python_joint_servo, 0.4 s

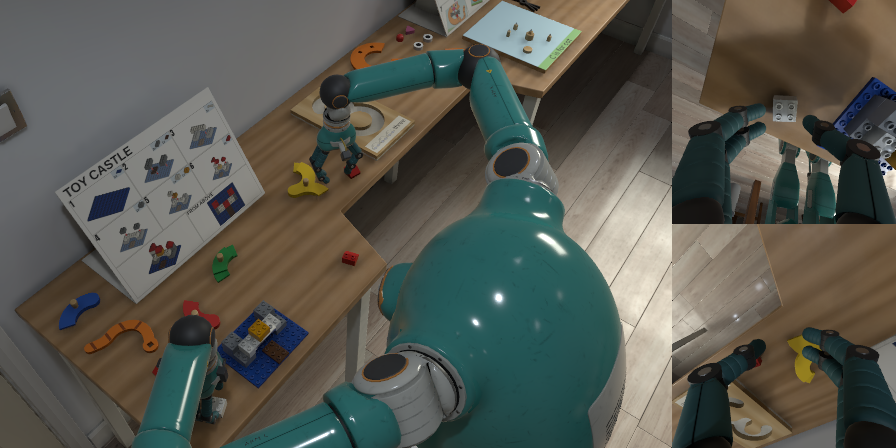R joints 79 77 -64 102 90 -83 -7, 484 -312 111, -1 1 -100, 63 78 0, 40, tips 0 -29 145, 12 28 147, -12 28 147. L joints 73 78 -69 120 -100 75 -11, 404 272 49, 0 -1 -100, 33 -94 0, 41, tips 0 30 145, 12 -28 146, -12 -28 146. Torso joints 442. Base. Camera -56 599 1195, 32 -55 -77, -86 -52 1
right.servo_j([1.382, 1.345, -1.111, 1.788, 1.567, -1.450, -0.124])
right.gripper.move(0.040)
right.move_thumb(0.000, -0.029, 0.145)
right.move_index(0.012, 0.028, 0.147)
right.move_middle(-0.012, 0.028, 0.147)
left.servo_j([1.268, 1.365, -1.198, 2.098, -1.747, 1.317, -0.186])
left.gripper.move(0.041)
left.move_thumb(0.000, 0.030, 0.145)
left.move_index(0.012, -0.028, 0.146)
left.move_middle(-0.012, -0.028, 0.146)
torso.move(0.442)
base.move(0.000, 0.000, 0.000)

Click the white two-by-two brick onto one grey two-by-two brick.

right.servo_j([1.293, 1.431, -1.090, 1.605, 1.592, -1.396, -0.615])
right.gripper.move(0.041)
right.move_thumb(0.000, -0.030, 0.145)
left.servo_j([1.268, 1.364, -1.198, 2.097, -1.747, 1.318, -0.186])
left.gripper.move(0.040)
